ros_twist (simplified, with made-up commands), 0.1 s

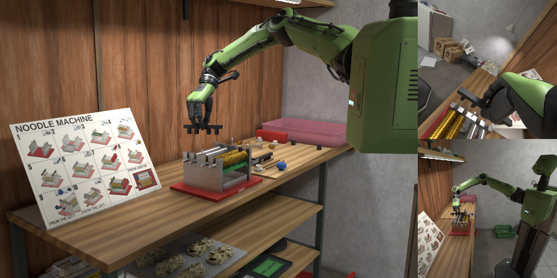R 458 -497 224, -3 11 -99, 56 83 7, 8, tips 16 34 124, 24 57 125, 6 57 125, -10 43 55. Base. Camera 373 794 469, 5 -97 -22, -100 -5 0

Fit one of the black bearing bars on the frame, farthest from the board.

twist: {linear: {x: -0.006, y: 0.009, z: -0.006}, angular: {x: 0.00, y: 0.02, z: 0.01}}
gripper: {position: 0.000}
thumb: {thumb_x: 0.000, thumb_y: 0.000, thumb_z: 0.000}
index: {index_x: 0.000, index_y: 0.000, index_z: 0.000}
middle: {middle_x: 0.000, middle_y: 0.000, middle_z: 0.000}
ring: {ring_x: 0.000, ring_y: 0.000, ring_z: 0.000}
cmd_vel: {linear: {x: 0.000, y: 0.000}, angular: {z: 0.00}}
